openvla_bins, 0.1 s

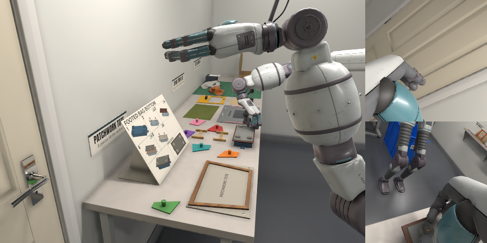R 390 36 1516, -1 94 35, 42 32 -85, 15, tips 24 34 133, 26 83 135, 8 54 93. L 18 -198 644, -73 -15 67, 65 -45 61, 119, tips 21 14 152, 30 -130 154, 6 -130 154. Base. Camera 636, -1 -93 -36

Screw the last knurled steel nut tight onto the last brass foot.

129 128 128 128 88 112 32 128 128 128 128 128 128 128 128 128 128 128 128 128 128 128 255 128 128 128 128 128 128 128 128 128 128 128 128
